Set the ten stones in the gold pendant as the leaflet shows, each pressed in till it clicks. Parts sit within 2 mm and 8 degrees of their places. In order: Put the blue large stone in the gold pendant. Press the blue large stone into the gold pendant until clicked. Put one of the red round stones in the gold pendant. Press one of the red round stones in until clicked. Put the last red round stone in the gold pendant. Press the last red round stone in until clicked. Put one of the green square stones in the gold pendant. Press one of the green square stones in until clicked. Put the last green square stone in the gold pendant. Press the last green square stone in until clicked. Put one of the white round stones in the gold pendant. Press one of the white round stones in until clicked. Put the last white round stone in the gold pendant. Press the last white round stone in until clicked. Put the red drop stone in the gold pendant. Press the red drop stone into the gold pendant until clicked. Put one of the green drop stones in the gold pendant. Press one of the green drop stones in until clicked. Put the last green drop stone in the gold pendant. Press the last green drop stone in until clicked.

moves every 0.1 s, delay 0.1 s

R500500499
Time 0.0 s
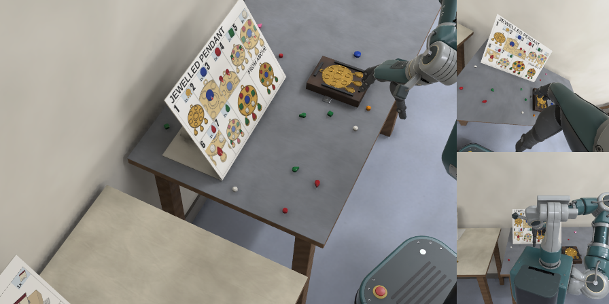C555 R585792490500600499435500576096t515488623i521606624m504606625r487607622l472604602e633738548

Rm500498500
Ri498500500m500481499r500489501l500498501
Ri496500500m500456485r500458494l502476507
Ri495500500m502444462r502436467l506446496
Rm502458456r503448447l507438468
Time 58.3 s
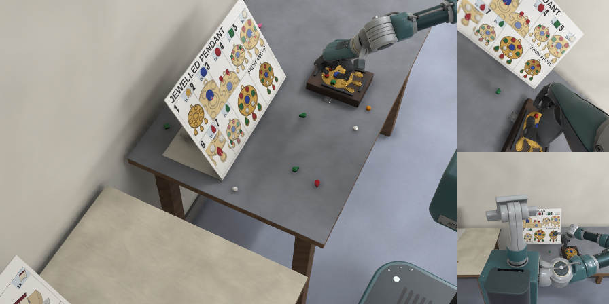C555 R565843555500600500410500545012t518528607i517566608m506544574r490540566l478539559e668779557

B506554521
B506558522
B506562523
B507566525
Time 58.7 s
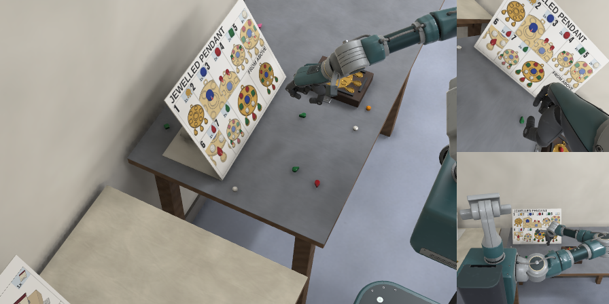C555 R543843531500600500408500539012t518528607i517566608m506544574r490540566l478539559e646779540

B508568526
B508570527
R500500499 B507571527
B507571527
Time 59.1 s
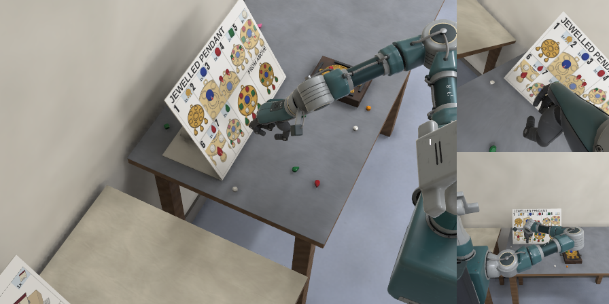C555 R517843500500600500405500532012t518528607i517566608m506544574r490540566l478539559e619779516

B507570527
B507569526
B507567525
B507565524
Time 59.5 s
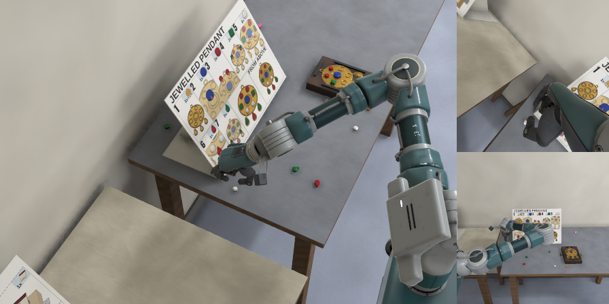C555 R493843465500600500403500524012t518528607i517566608m506544574r490540566l478539559e593779489

B507561524
B506557522
B506552520
B505547518
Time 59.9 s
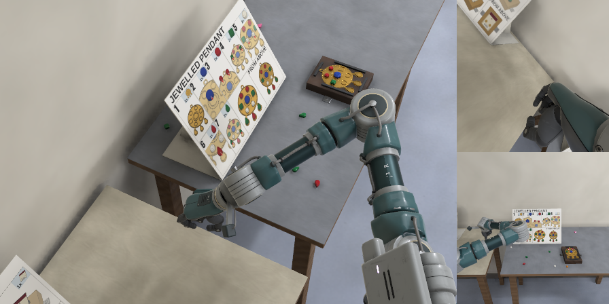C555 R475843432500600500401500517012t518528607i517566608m506544574r490540566l478539559e573779464

B505541516
B504535513
B504529511
B503522508
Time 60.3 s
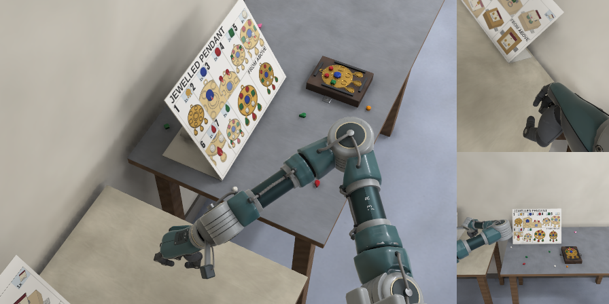C555 R463843409500600500401500512012t518528607i517566608m506544574r490540566l478539559e560779446

B502515506
B501508503
B502502501
B509500500
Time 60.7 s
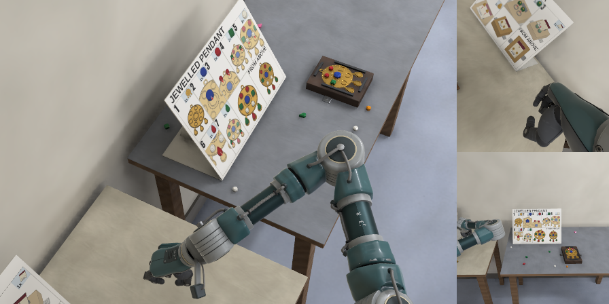C555 R459843400500600500400500510012t518528607i517566608m506544574r490540566l478539559e555779439

B519500500
B530500500
B538500500
B544500500
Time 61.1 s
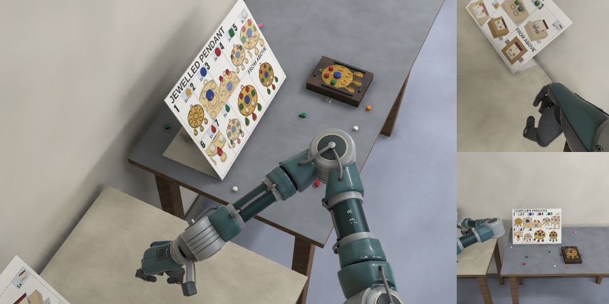C555 R453843402499600500400499510012t518528607i517566608m506544574r490540566l478539559e547779440

B549500501
B551500501
B552501500
B550501500
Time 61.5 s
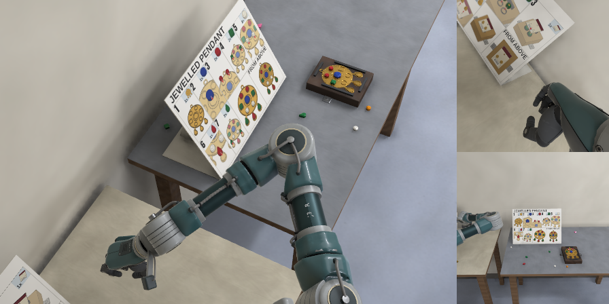C555 R431843406500600500400500510012t518528607i517566608m506544574r490540566l478539559e526779445

B547500500
B541499500
B534500500
B525500500
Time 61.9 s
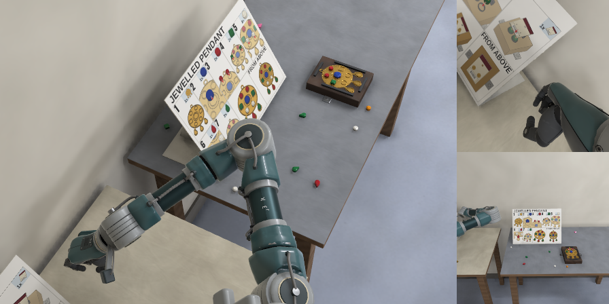C555 R411843410500600500400500510012t518528607i517566608m506544574r490540566l478539559e506779449

B516500500
hold
hold
hold
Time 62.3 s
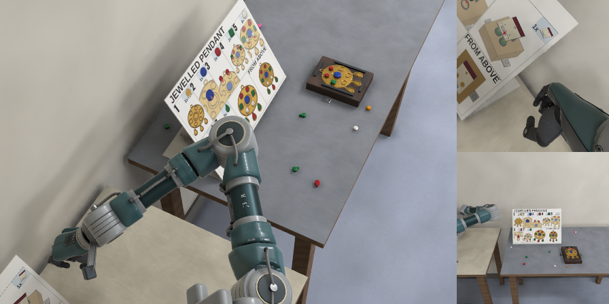C555 R403843412500600500400500510012t518528607i517566608m506544574r490540566l478539559e499779450

hold
hold
hold
hold
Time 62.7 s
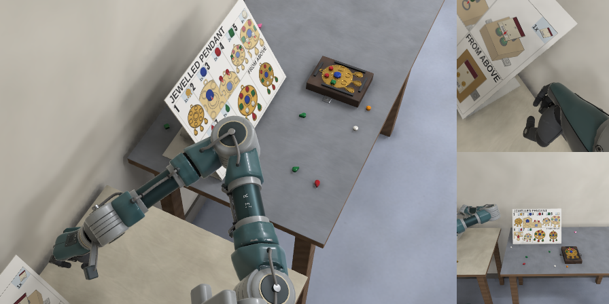C555 R404843412500600500400500510012t518528607i517566608m506544574r490540566l478539559e499779450

hold
R503500505501502500500
R506502512502505499500
R509504520503507499500
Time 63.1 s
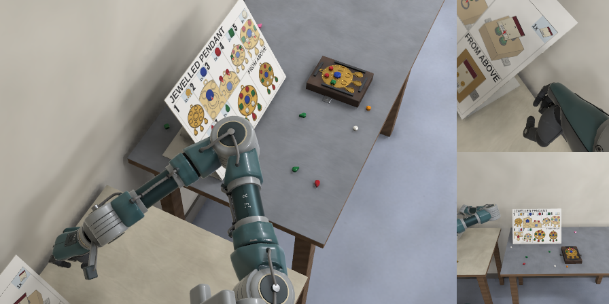C555 R404843412500600501401500511012t518528607i517566608m506544574r490540566l478539559e499779450

R511505526504509499500
R515506535505512499500
R518508542506514499500
R518509545507515498500
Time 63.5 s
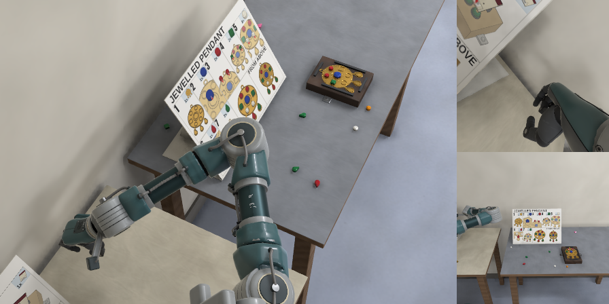C555 R408846425502600506403500525012t518528607i517566608m506544574r490540566l478539559e505782451

R518508545507515497500
R518508544506514497500
R518509544506514497500
R518509545506514497500
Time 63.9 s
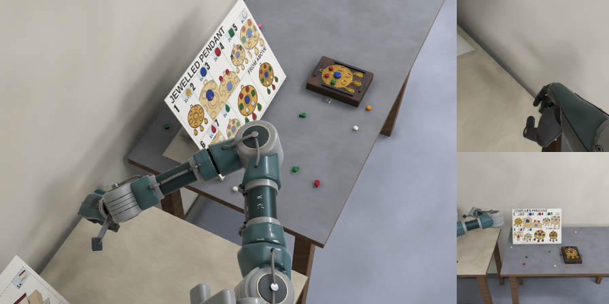C555 R416850446507599514411500545012t518528607i517566608m506544574r490540566l478539559e513786451

R518509545505514497500
R518508545505514496500
R518508545505514496500
R518508545505514496500
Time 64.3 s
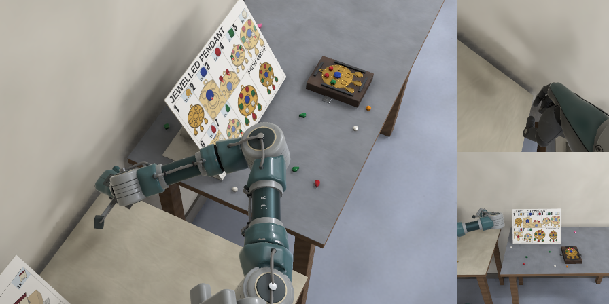C555 R423854467516597519423500563012t518528607i517566608m506544574r490540566l478539559e515788451

R519509545505514495500
R518508545505514495500
R518508545504514495500
R519508546504514495500
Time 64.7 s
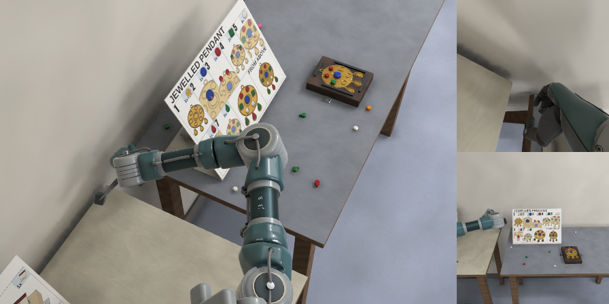C555 R431858488527594521438500579012t518528607i517566608m506544574r490540566l478539559e513788451

R519508546504515495500
R520508545504515494500
R519507544503514494500e470501499
R517506539502510496500e474502499
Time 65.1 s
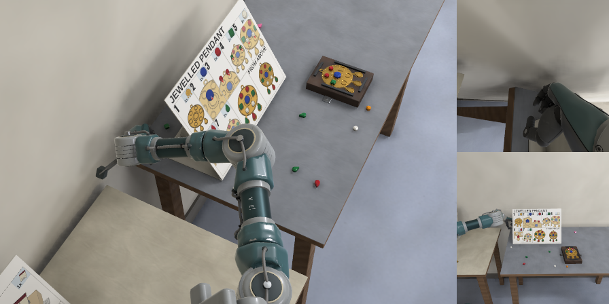C555 R439862509539591518457501590012t518528607i517566608m506544574r490540566l478539559e505788451

R515504533e483503499
R513503526
R510502521
R507502514501500500500
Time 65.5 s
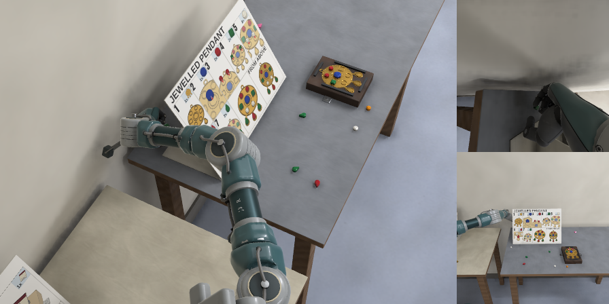C555 R445865524543589515466501594012t518528607i517566608m506544574r490540566l478539559e497789450

R505501509
R503499504
R502499501
R502499500
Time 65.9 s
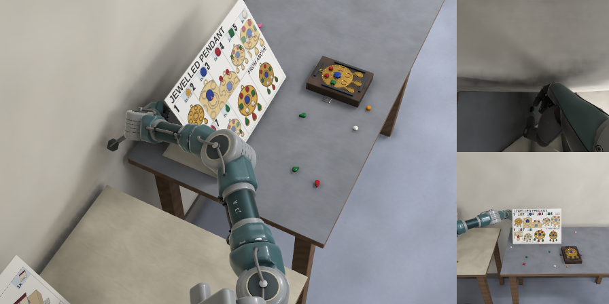C555 R447866530544589515466500594012t518528607i517566608m506544574r490540566l478539559e495791450

hold
hold
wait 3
R501498497
R501497497
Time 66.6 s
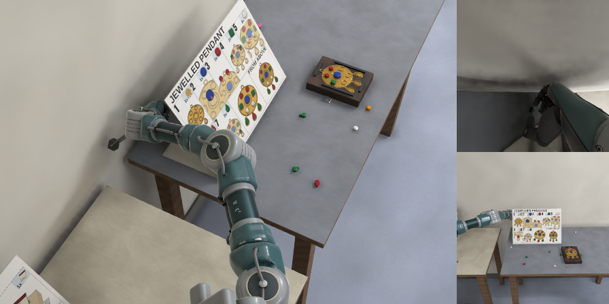C555 R447866530543589516466500594012t518528607i517566608m506544574r490540566l478539559e495791450

hold
hold
hold
R504500501
R506501505
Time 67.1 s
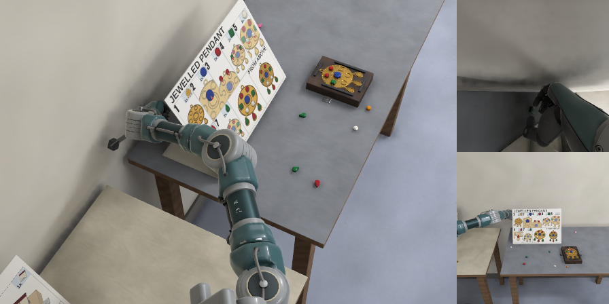C555 R447865530543589516466500594012t518528607i517566608m506544574r490540566l478539559e495791450

R507501507
R506501506
R507501505
R507501505
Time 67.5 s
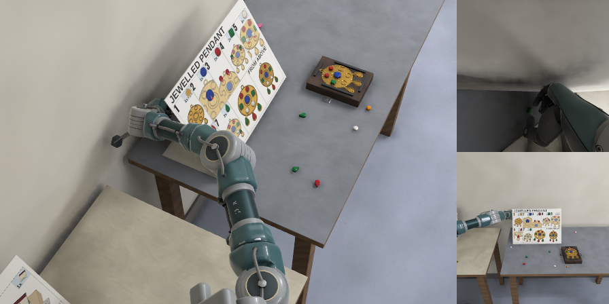C555 R449866533543589515466500594012t518528607i517566608m506544574r490540566l478539559e495792450

R504504503
R502507500
R500506498
R501503497
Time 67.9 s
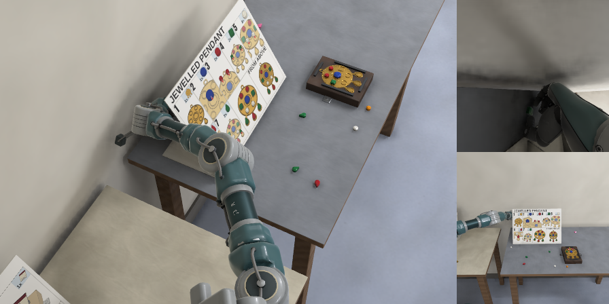C555 R451869535543589516466500594012t518528607i517566608m506544574r490540566l478539559e493793450

R501502497
hold
hold
R500499497t500505500i501495500
R500497497
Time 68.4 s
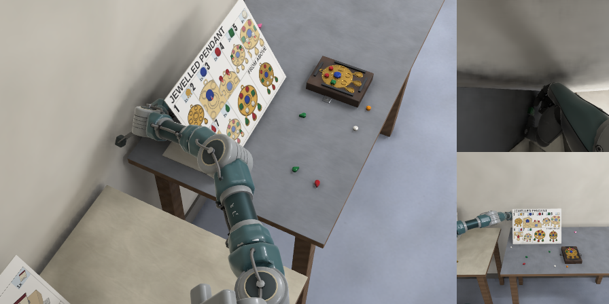C555 R451869535543589516466500594012t518528606i517567607m506544574r490540566l478539559e493794449

R500497498
R501497498i500496500
Ri500496500
Rt500501500i500496500
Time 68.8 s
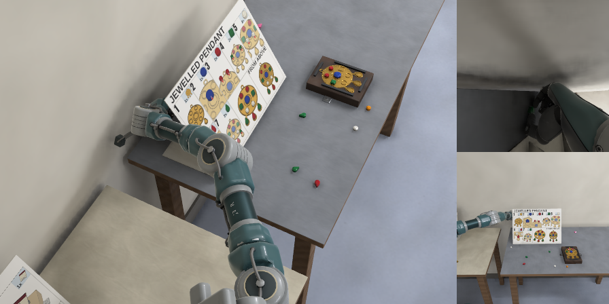C555 R450869535543589516466500594005t518533606i518561607m506544574r490540566l478539559e493793449

Ri500500501
Rt500501499i500499499
Rt501502498i501497498m500500497r500500497l501500498
hold
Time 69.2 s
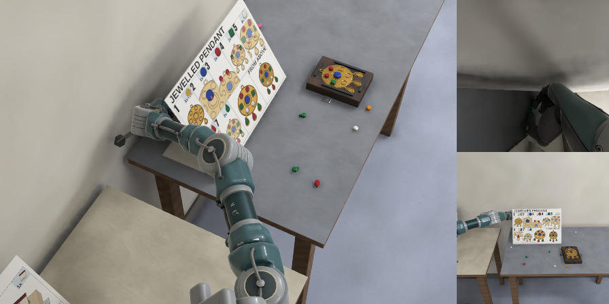C555 R450869535543589516466500594004t517533606i518560608m506544574r490540566l478539559e493793449

Rt501504499i501496499m500500497l501501497
Rt500503499m500500497r500500497
Ri500496498m500500497l500500498
Rt499504499i500495498m500500497r500500497l500500498
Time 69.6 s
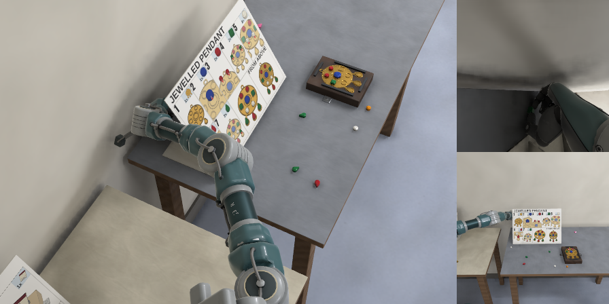C555 R450869535543589516466500594002t518534606i519559608m507544570r490540563l479540556e493793449

Rm500500497r500500497l500500498
Ri501495498m500500497l500501498
R501497496m500500497r500501497l500501498
R500495494
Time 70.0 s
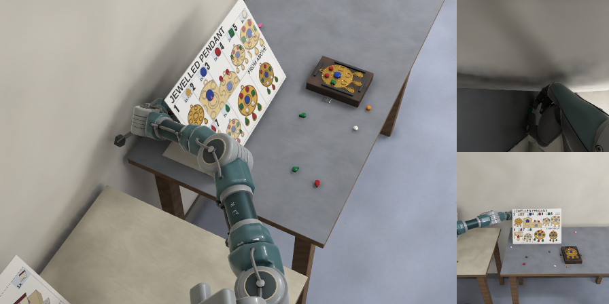C555 R450869535543589516466500594002t517534606i518558608m507544566r491540559l479540554e493793449

R499495491t501504498m500501498l500501498
R497495487m500501498r499501499
R495494482
R492493477
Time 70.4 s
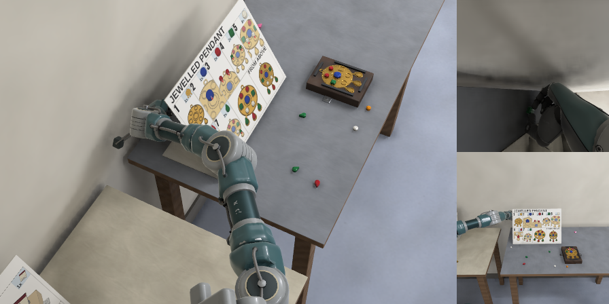C555 R449867532543589516466500594003t518534606i518558608m507545563r490541557l478542552e496792450

R488491471r500501499e506493501
R485489466500499500500e506493502
R483487460500498500500e507494500
R483486456500498500500e505495499
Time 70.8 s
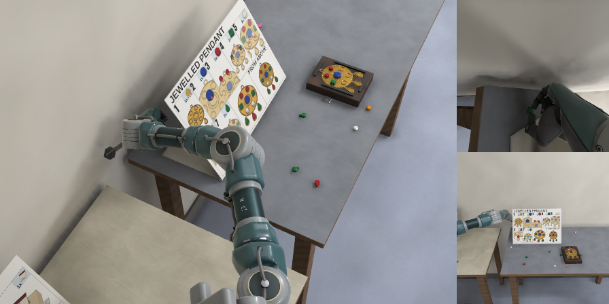C555 R444864520543589516465500594003t518534606i518558608m507545563r490542556l478542551e500789451

R481485455500497500500
R481484455499497499500
R482483456499497499500
R482482456499497500500
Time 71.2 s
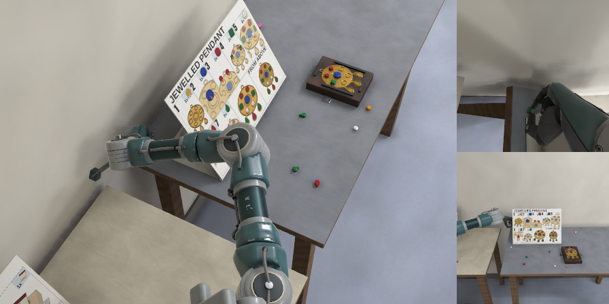C555 R437857501542589519461499592003t518534606i518558608m507545563r490542556l478542551e503787451

R482482455500497500500
R481483455500497500500e487493499
R481484455499497500500e484490498
R482485456499497499500
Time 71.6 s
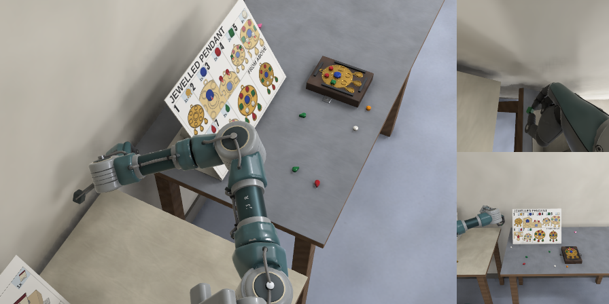C555 R429850482541589521456499590003t518534606i518558608m507545563r490542556l478542551e501785451

R485488463500497499500
R488491470500498500500
R492494477499498500500
R494496484
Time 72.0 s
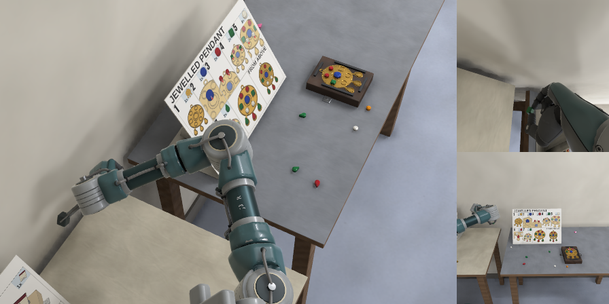C555 R423845465540589522453499588003t518534606i518558608m507545563r490542556l478542551e494782450

R497498491
hold
hold
hold
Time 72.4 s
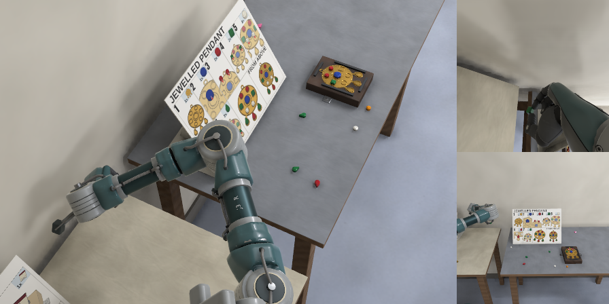C555 R421844461540589522452500587003t518534606i518558608m507545563r490542556l478542551e492781449

hold
hold
R500500500
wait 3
R498521493
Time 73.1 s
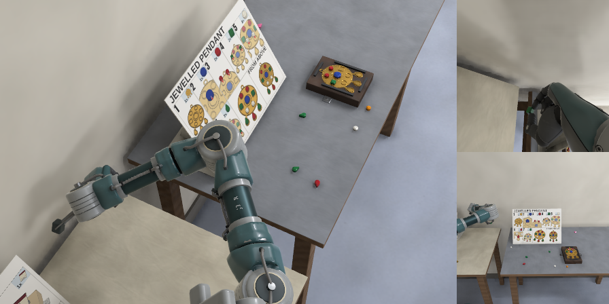C555 R421844461540589522452500588003t518534606i518558608m507545563r490542556l478542551e492781449

R494543487t500503499m500500501
R493549486r500501501e476511495
R494543487i500496498r500500501l500499501e479510495
R497528491m500500501e485509496
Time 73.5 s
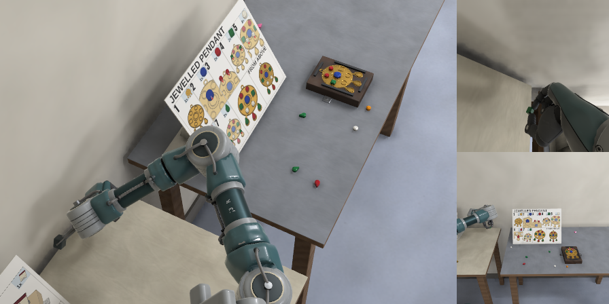C555 R418859457541589522452500588003t518533607i518558608m507545563r490542556l478542551e485785447

R499514495m500500502r500500501
R500505498l501500501
Ri500497498
R501500499
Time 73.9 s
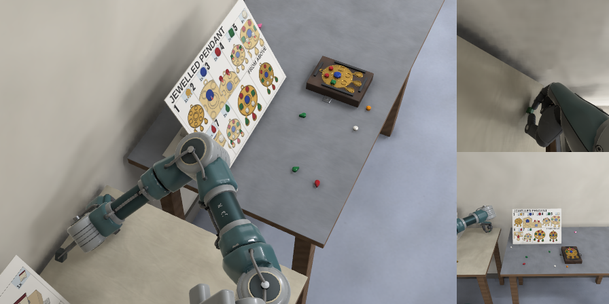C555 R417868455541589522452500588003t518533607i518558608m507545565r490542558l478541552e481787446

hold
hold
hold
Rt500501499i500499499
R500500499t500499500i500499500
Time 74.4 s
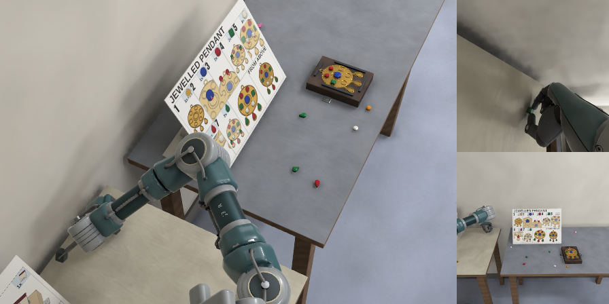C555 R418868455540589522452500588003t518533607i518558608m507545565r490543558l479541553e481787446

R500500499500500501500i500501500
R501499499499500503500t500498500i500502500
R501498499496500508500t500497501i499503500
R501497499494500512500t500497500i499503500
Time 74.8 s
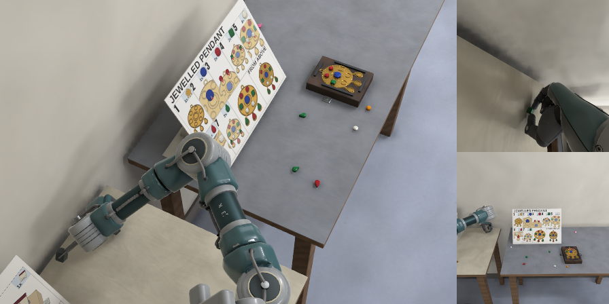C555 R417868455539590522452500587005t518532607i518559608m507545565r490543558l479541553e482787447

R502497499493500515500t500493501i499508500m500499504r500498503l500499502
R502498499492500516500t500495501m500499505r500498504l500498503
R502499499492500516500t499497500m500500506r500500504l500499502
R501498499492500515500t500500499m500500505r500500504l500500502
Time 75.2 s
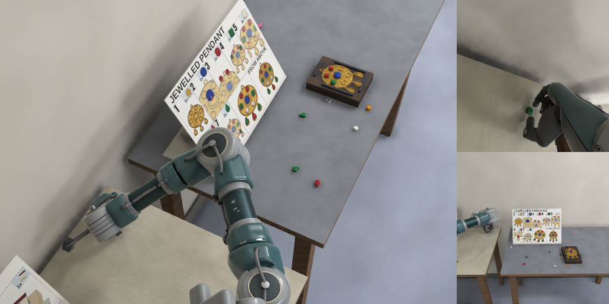C555 R417868455522597513452500587012t518527607i518564608m507544567r490541559l479541554e494788450

R501498499494500512500l500500502
R501499499495500509500
R500500498497500505500r500500502l500500502
R500499499499500502500m500500501
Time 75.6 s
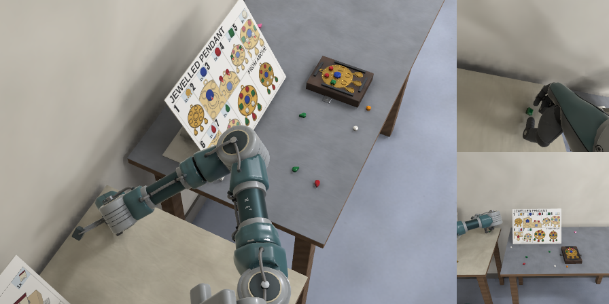C555 R416867455502600501452500587015t517526607i517568608m507544573r490541564l478540557e504789451

Rr500499501l500500502
R501499499r500499501
hold
Rl501499501
R501500499500499500500
R500501499500496500500
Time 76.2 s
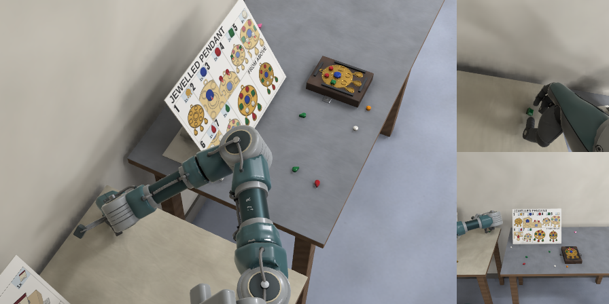C555 R416867455500600500452500587015t517526606i517568608m507544574r490540566l478539560e505789451

R500503500501494500500
R501505500501496500500
R501506500
R500504499
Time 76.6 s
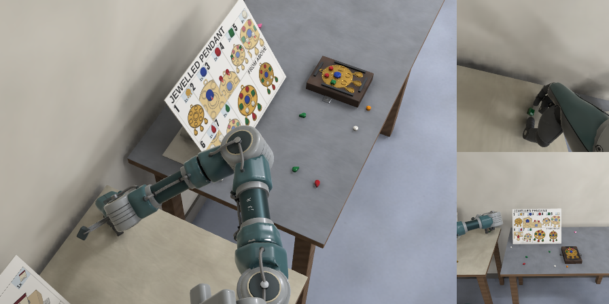C555 R416869455500600501446500584015t517526606i517568608m507544574r490540566l479539560e505790451

R500502499
hold
Ri500501501
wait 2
R500500498t500505500i500496501
R500498498
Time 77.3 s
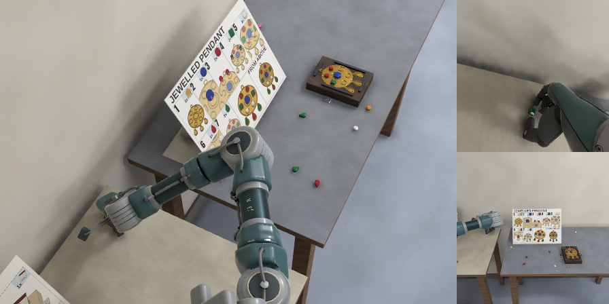C555 R416870455500600501446499584015t517526606i517567607m507544574r490540566l479539560e505790451

Ri500496500
R500499498t500502500i501495500
Ri501495500
Rt500502500i501495500
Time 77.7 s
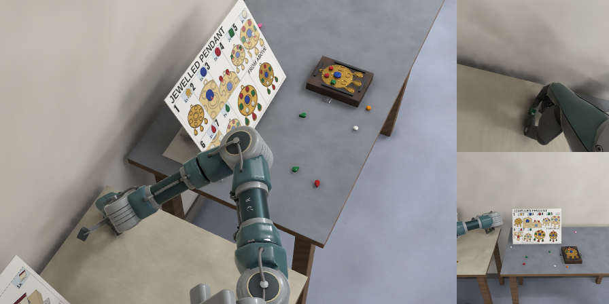C555 R416870455500600500446500584008t517531606i518563608m507544574r490540566l479539560e505790451

Rt500503500i500495500
Rt500503500i500495500
Rt500500499i500499499l500500499
R501499499t501503498i501497498m500500497r500500498l500500498
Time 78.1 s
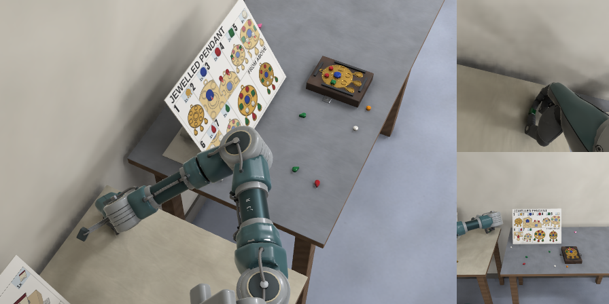C555 R416870455500600501446500584004t517532607i518558609m507544574r490540566l479539560e505790451

Rt501504497i501496497r500500497l501500497
Rt501505498i501495498m500500497
Rm500500497r500500497l501501497
Rm500500497r500500497
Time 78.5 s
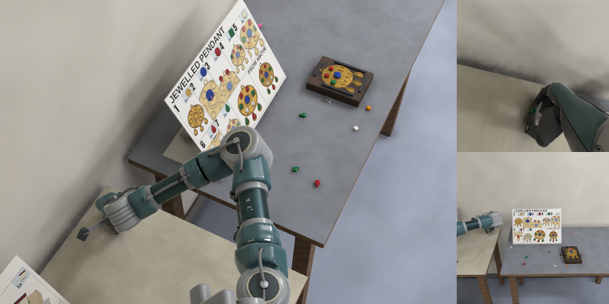C555 R416870455500600500446500584003t518533606i519558608m507544571r491540563l479539557e505790451

Rt500504498m500500497l500500497
Rm500500497r500500497l500500498
R501495499
R500490498m500500497r500501497l500501498
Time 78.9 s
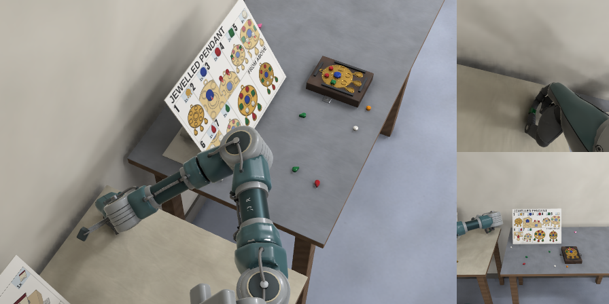C555 R416869455500600500446500584003t518533606i519558608m507544567r491540560l479539554e505790451

R498478496t500503499m500500497
R495467492
R491460487m500501499r499501499l500501499e498491499
R488460483e491489499
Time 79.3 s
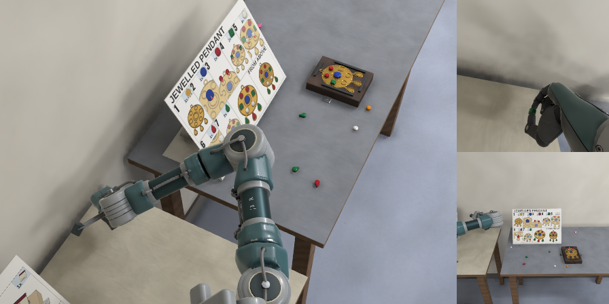C555 R414859453500600500446500584003t518533606i519558608m507544564r491541558l479540552e506789451

R489469484
R492481487
R496491493
hold
